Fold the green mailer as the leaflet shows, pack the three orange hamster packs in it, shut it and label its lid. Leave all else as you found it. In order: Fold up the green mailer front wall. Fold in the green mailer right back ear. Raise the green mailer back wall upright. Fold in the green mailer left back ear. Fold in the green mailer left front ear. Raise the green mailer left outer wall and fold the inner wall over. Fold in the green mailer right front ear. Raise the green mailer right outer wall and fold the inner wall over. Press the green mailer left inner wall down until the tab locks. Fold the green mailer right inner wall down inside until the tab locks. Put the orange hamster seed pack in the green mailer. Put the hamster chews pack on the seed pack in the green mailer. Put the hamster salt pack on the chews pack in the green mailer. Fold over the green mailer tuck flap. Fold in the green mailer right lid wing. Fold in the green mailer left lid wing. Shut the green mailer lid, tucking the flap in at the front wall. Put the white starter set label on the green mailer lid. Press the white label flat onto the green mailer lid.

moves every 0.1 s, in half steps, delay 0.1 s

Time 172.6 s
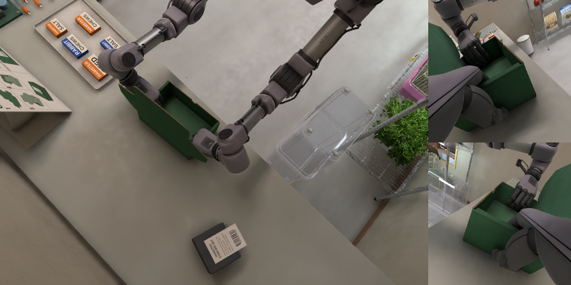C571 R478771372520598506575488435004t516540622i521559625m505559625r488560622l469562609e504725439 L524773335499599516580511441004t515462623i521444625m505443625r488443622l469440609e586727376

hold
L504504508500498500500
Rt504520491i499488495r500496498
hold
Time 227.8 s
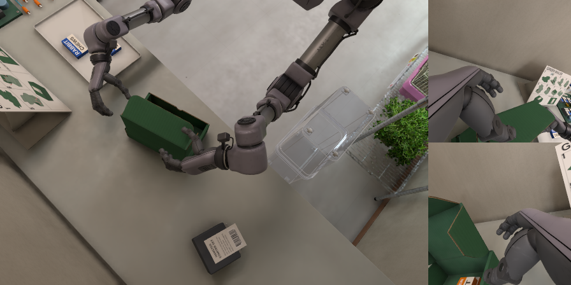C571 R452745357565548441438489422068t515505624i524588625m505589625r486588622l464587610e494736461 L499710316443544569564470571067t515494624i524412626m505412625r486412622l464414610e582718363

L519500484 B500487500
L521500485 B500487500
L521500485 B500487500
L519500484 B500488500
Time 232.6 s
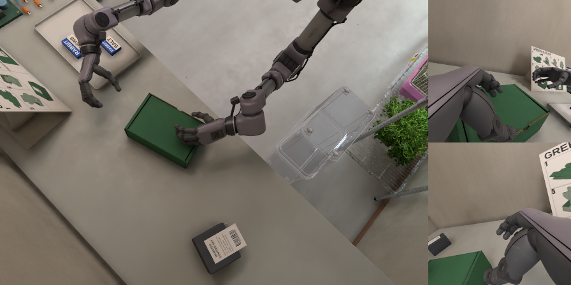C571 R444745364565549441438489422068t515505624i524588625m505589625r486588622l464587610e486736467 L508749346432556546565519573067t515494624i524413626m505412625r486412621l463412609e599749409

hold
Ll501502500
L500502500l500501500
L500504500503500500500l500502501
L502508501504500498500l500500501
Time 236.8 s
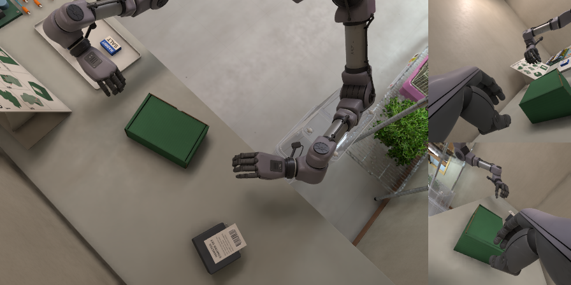C571 R451737371524595481575469441021t515529624i522564625m505565626r488565622l468566609e478714444 L551740310429571505570571497028t515475625i522432625m505432625r487432621l467431610e650727369

B501542481
B501550477
B501557473
B502562471
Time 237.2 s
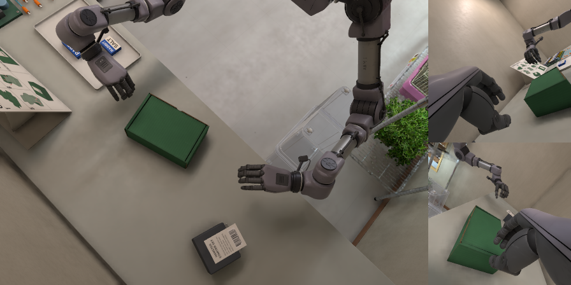C571 R460737367523595479571469437021t515529624i522564625m505565626r488565622l468566609e490714439 L555740300430571509570571493028t515475625i522432625m505432625r487432621l467431610e658727353

B502567469
B502567469
B502569468
B502567468
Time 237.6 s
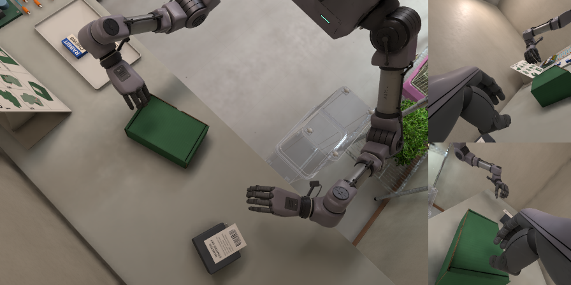C571 R473738359521595477565469430021t515529624i522564625m505565626r488565622l468566609e510714428 L562740284431571515569571486028t515475625i522432625m505432625r487432621l467431610e668727328

B502565469
B502562471
B501556474
B501548477
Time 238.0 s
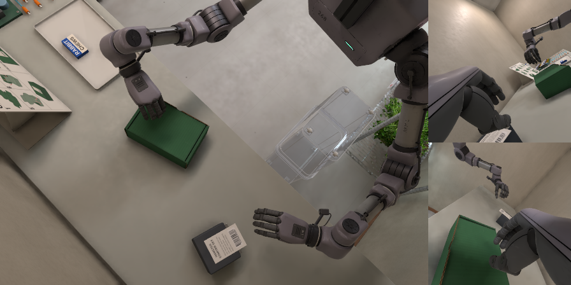C571 R485738351519595475558469425021t515529624i522564625m505565626r488565622l468566609e528714416 L567740268433571521568571480028t515475625i522432625m505432625r487432621l467431610e677727301

B501541480
B500532485
B500523490
B500513494
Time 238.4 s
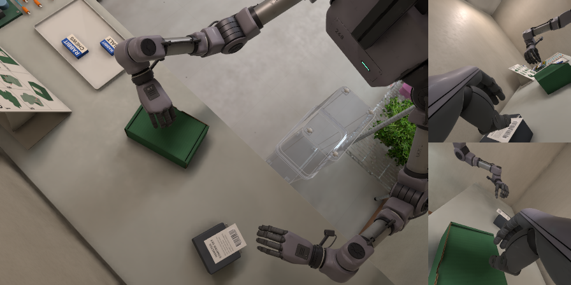C571 R492738345517595474553469421021t515529624i522564625m505565626r488565622l468566609e539714408 L569740257434571525566571476028t515475625i522432625m505432625r487432621l467431610e681727284

hold
hold
hold
hold
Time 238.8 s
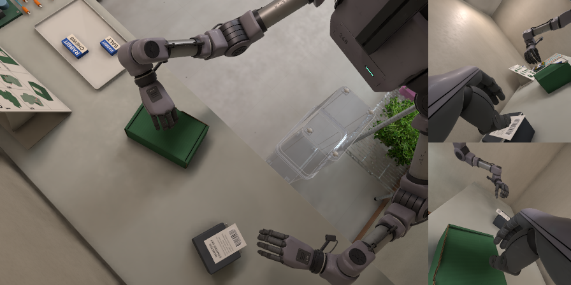C571 R493738344517595474553469421021t515529624i522564625m505565626r488565622l468566609e541714406 L569740255434571526566571475028t515475625i522432625m505432625r487432621l467431610e681727281

hold
L496522502504504508500
L490548507508506519500
L484566511511508528500
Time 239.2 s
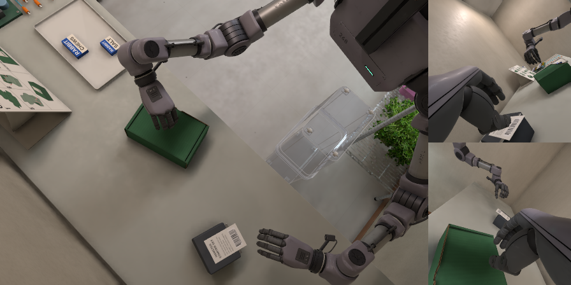C571 R493738344517595474553469421021t515529624i522564625m505565626r488565622l468566609e541714406 L569742255433569528564572475028t515474625i522432625m505432625r487432621l467431610e680727281

L480578510512510531500
L473564510510510527500
L467544508507506518500
L461524499504502508500
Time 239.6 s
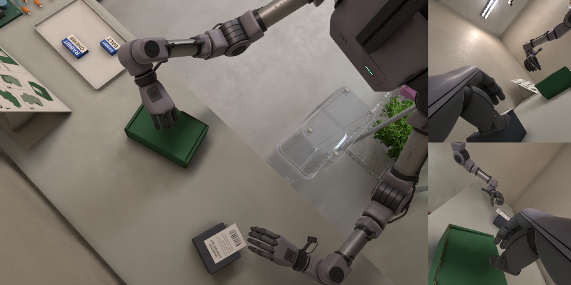C571 R493738344517595474553469421021t515529624i522564625m505565626r488565622l468566609e541714406 L564756258422550538545586478028t515474625i522432625m505432625r487432621l467431610e666732286

L459512492
L460504487
L468500486
L482500491
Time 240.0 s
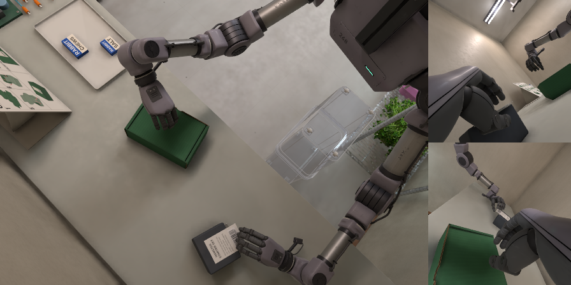C571 R493738344517595474553469421021t515529624i522564625m505565626r488565622l468566609e541714406 L555759257421546539542589479028t515475625i522432625m505432625r487432621l467431610e653730285

hold
hold
hold
Lt500497500i500501500m500501500r500501500l501503500
